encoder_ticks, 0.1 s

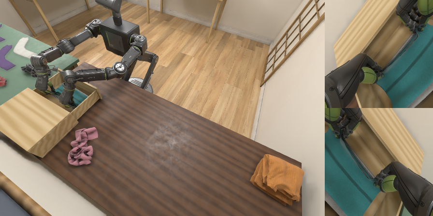R joints 82 12 -54 47 54 -80 9, 680 -114 61, -13 -5 -99, 94 31 -14, 0, tips 16 39 125, 21 54 127, 3 49 126, -13 47 121, -28 49 109. L joints 84 8 -58 44 57 -78 12, 680 78 63, -13 4 -99, -94 31 14, 0, tips 17 -41 125, 22 -54 127, 3 -51 125, -13 -47 122, -28 -49 109. Torso joints 244. Base. Camera 901 856 886, -51 -24 -83, -49 87 5
2978,2180,1436,2585,2665,1141,2150,0,16,39,125,21,54,127,3,49,126,-13,47,121,-28,49,109,3001,2140,1387,2554,2694,1165,2185,0,17,-41,125,22,-54,127,3,-51,125,-13,-47,122,-28,-49,109,244,0,0,2048

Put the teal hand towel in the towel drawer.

2966,2194,1438,2620,2656,1155,2170,0,20,76,105,19,31,116,5,40,120,-13,51,122,-29,52,110,2988,2160,1387,2599,2681,1182,2205,0,20,-76,105,19,-31,116,5,-43,120,-13,-50,122,-29,-52,109,244,0,0,2048
